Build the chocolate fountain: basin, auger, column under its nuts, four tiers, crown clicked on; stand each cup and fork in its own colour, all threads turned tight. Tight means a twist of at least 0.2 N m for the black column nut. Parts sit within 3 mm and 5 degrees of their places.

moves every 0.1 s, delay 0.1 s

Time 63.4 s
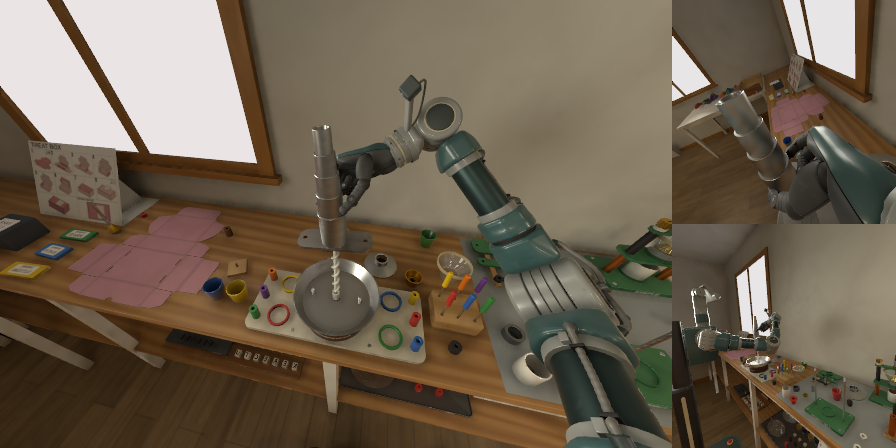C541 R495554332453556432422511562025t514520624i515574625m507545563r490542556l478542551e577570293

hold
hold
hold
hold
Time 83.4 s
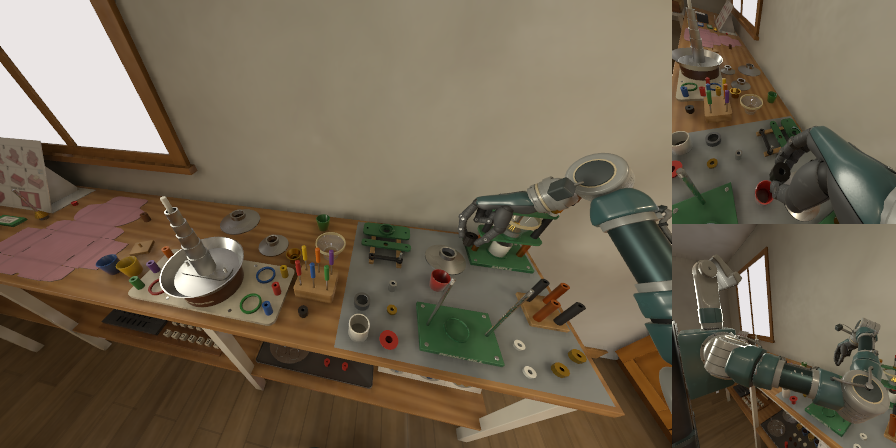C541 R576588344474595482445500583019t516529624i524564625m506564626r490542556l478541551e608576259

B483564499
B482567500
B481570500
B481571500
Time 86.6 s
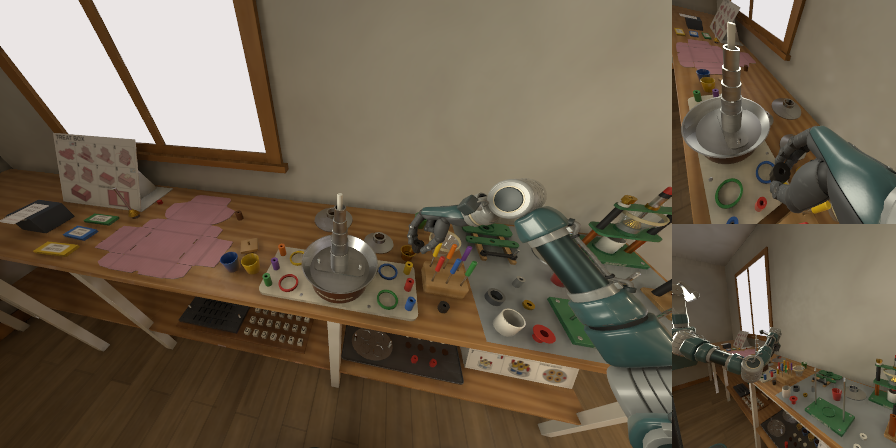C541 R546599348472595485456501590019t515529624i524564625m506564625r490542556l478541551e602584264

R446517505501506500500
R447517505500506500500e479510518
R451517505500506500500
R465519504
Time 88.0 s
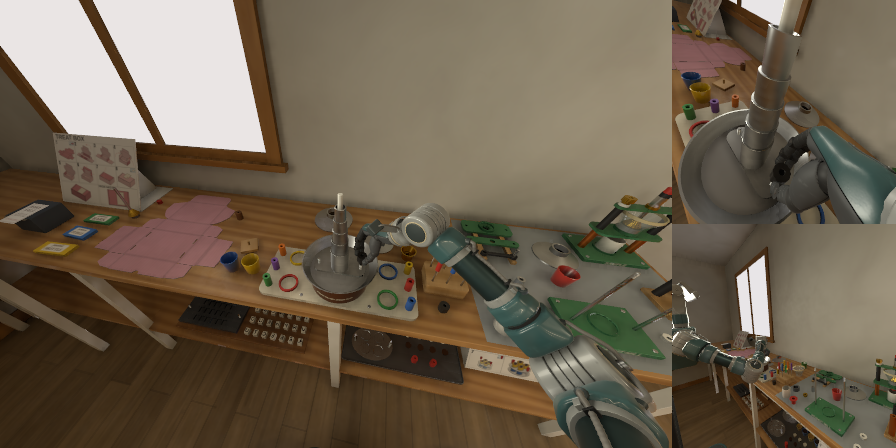C541 R515614352471595489467501595019t515529624i523563625m506563625r490543556l478541551e589594274

hold
hold
R499506499
R498511498501500499500
R498513498
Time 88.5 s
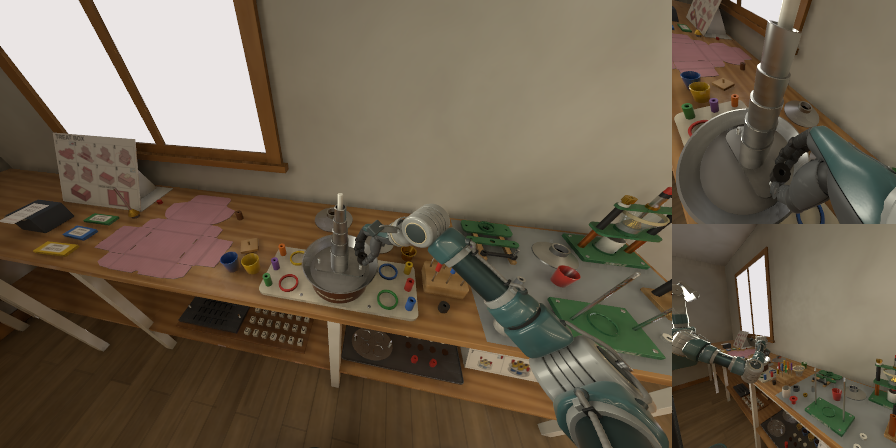C541 R515616352471595489467501595019t515529624i523563625m506563625r490543556l478541551e589594274

R498511499
R499511500
R499510499500502500500
R499506499500508500500
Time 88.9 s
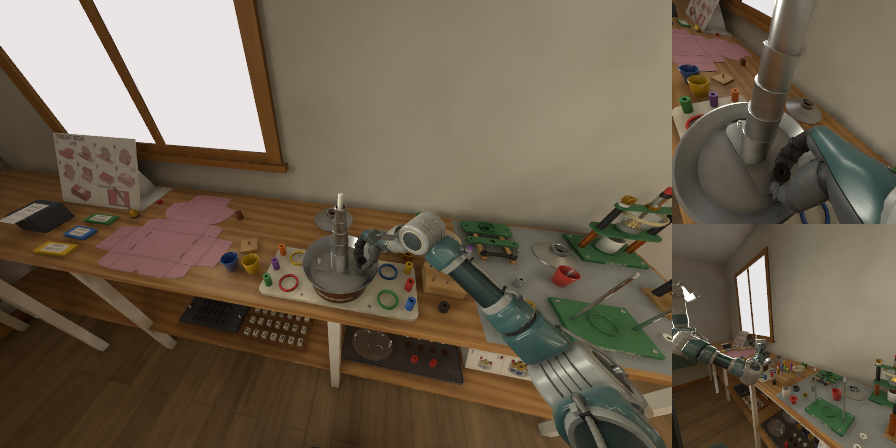C541 R515621352471595489467501595019t515529624i523563625m506563625r490543556l478541551e588596272

R500502499500514500500
R500502499500517500500
R500502498500517500500
R500502498500518499500
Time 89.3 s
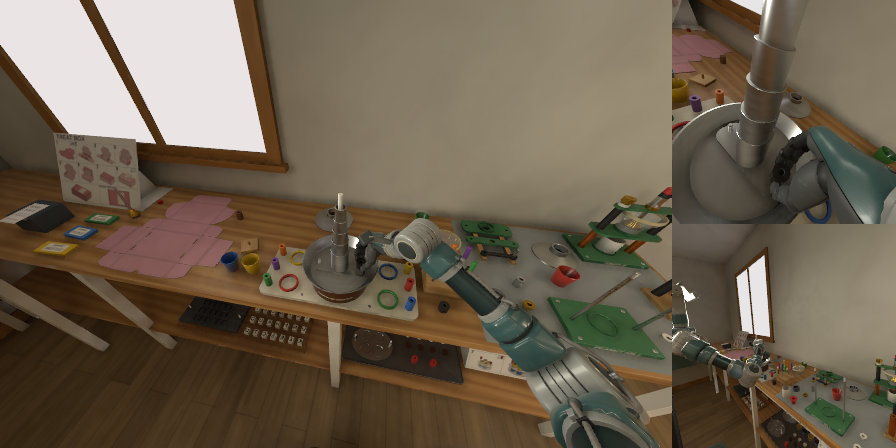C541 R515621352470595495486500599019t515529624i523563625m506563625r490543556l478541551e588598271

R500502498500518499500
R499502498500518500500
R500502498499518500500
R500502499499518500500
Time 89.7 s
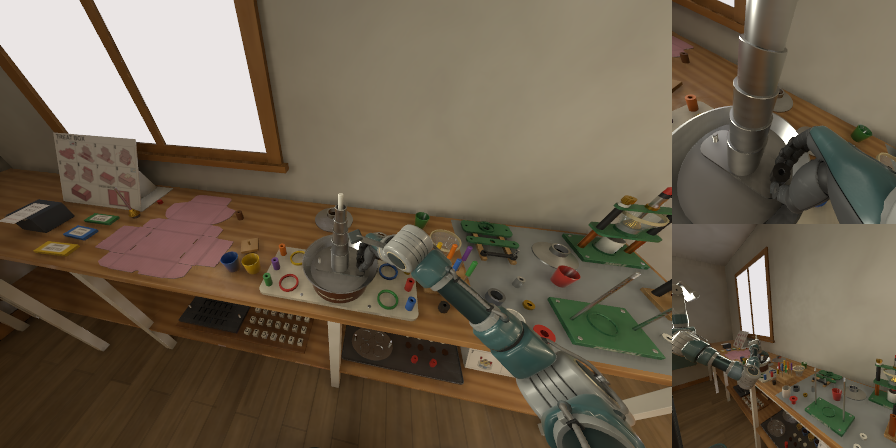C541 R515621352469595503511500599019t515529624i523563625m506563625r490543556l478541551e585601271

R499502499500518499500e490505504
R499502498500518499500t501514497i499494498m500495499
R499502498499517499500
R500502499499511500500
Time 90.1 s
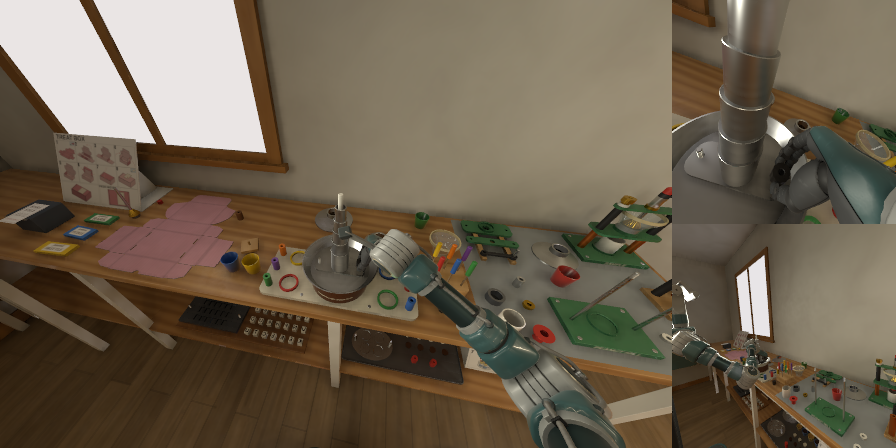C541 R515621352471595510535500594020t515528625i523563625m507563625r490543556l478541551e581604272

R500502499500505500500
R500502499
hold
Rt501510497i500495498m500496498
Rt500503499i500498499m500499499
Rt500499500i500501500m500501500
Rt500499500i499502500
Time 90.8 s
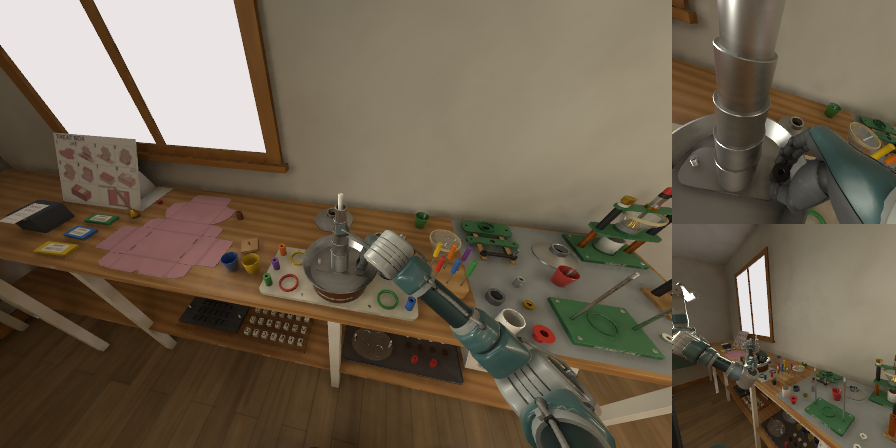C541 R515621352472595512541500591020t515528625i524563625m507563625r490543556l478541551e579605273

Rt500499500i499502500m500502500
Rt500498500i500503500m500503500
Rt500496500i500504500m500505500r500499501l500499501
Rt500497499r500500503
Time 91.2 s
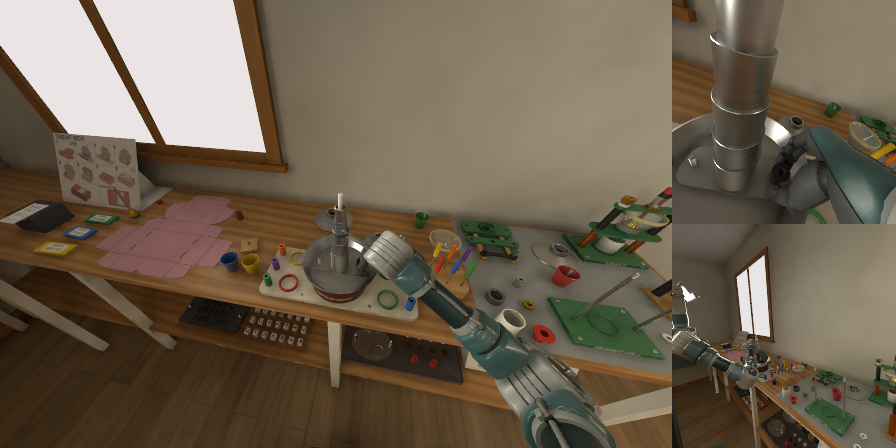C541 R515622352472595512541501591025t515525625i523566625m507565625r490543556l478541551e579605272

Rt500499499i500502500r500499504l501498505
Rt500501500r500497504l501499504
R500500500i501500500r500497504
R511498502r500498504l500500502
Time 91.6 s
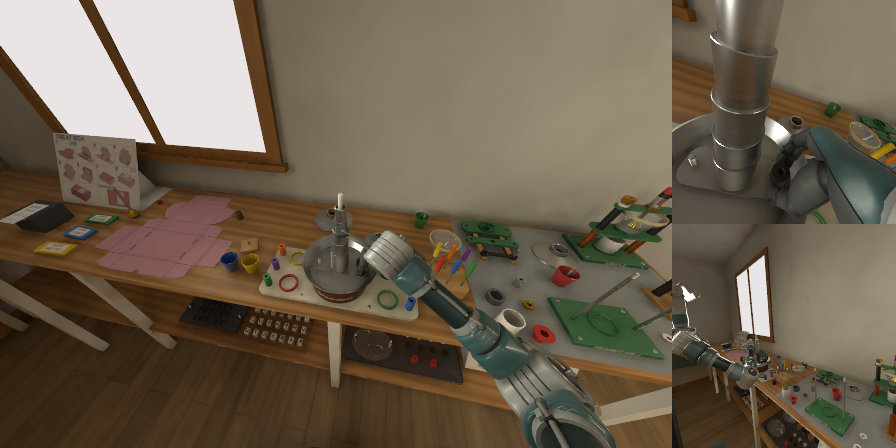C541 R515622352472595512541501591031t515523624i523569625m507569625r490540561l478539555e579605272

R518497505r500500502
R501497513r500500502l500500502
R478500518500499500500r500500502
R469501501500498500500t503506499m499503501l501500502e484501512
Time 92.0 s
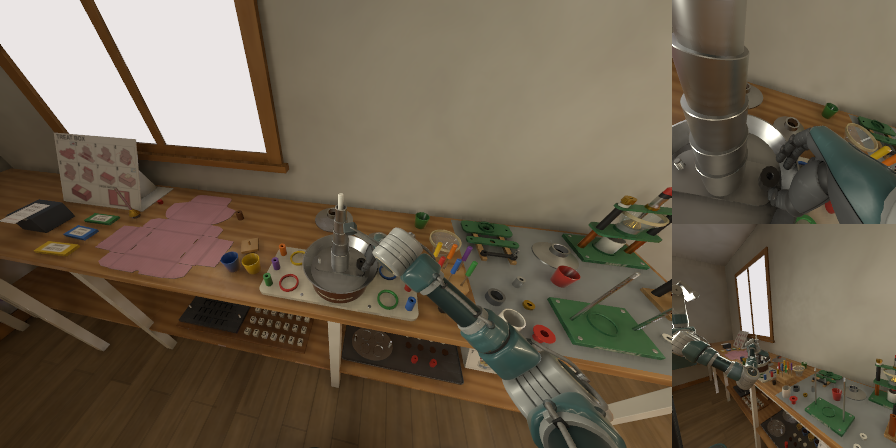C541 R519621354472595512541500591033t513519625i524569625m507567624r490539564l478539557e580604273

R476500480501497500500t509512499r500501501e497504498
R503500468501497500500t505509499r500501501e518504482
R526499473t501502500l500500501
R531500497499498500500t499499500m499492498
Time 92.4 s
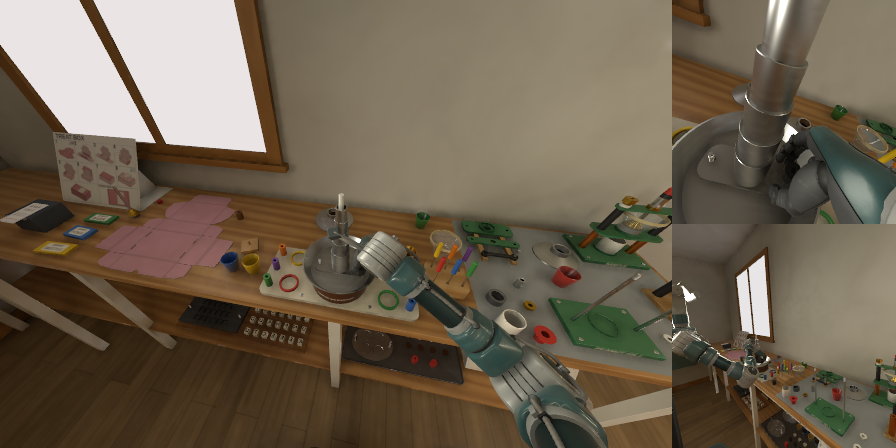C541 R514621348471595512537499593034t516526624i525572626m507579627r490540566l479539559e583605269

R520500520499497500500i497491499m500491498
R492499531500497500500i498493499m500498499
R471501525499498500500i500499500
R467502500500497500500m500504501
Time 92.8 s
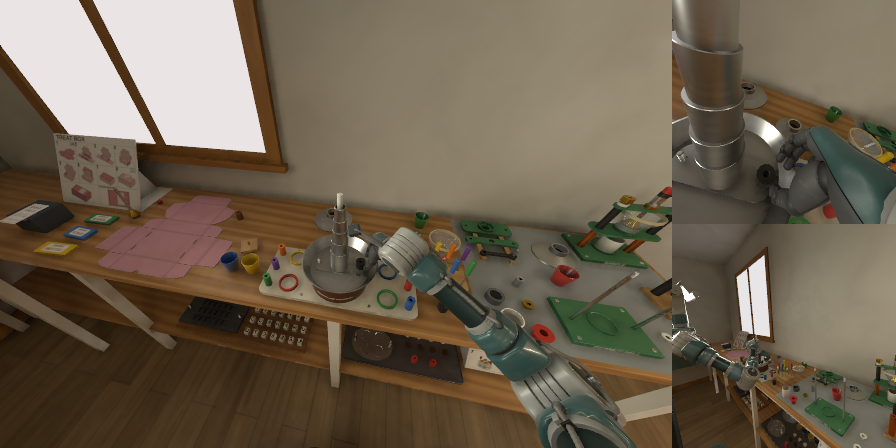C541 R519621355471595510534500594029t513523624i523569625m506566624r490540566l479539559e582603272

R477501477501497500500t512509501e498505496
R505501469501498500500t508509500m500501500e519503481
R528499476500498500500t502502500
R532500500499498500500t499500500m499491498
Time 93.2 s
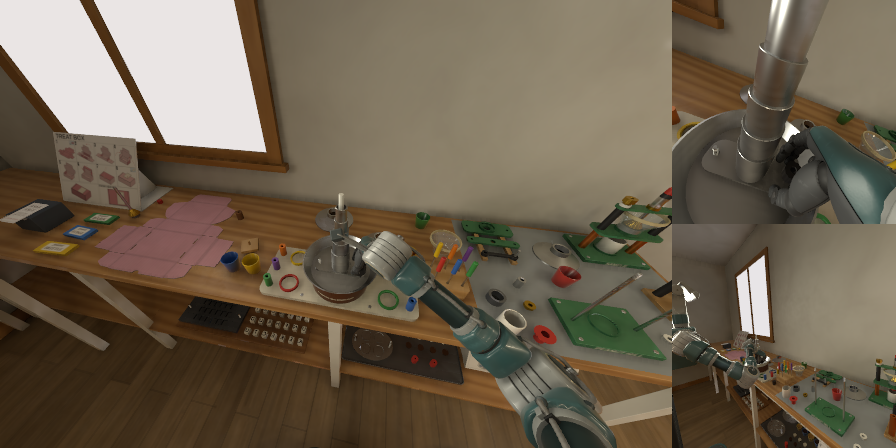C541 R512621349471595509530500595033t516525624i524569625m507577627r490540566l479539559e581604271

R519500521499498500500t498499500i497491499m499490498
R490499530500497500500i498492499m500498500
R469501523500497499500i499499500
R467501498500497500500m500503501
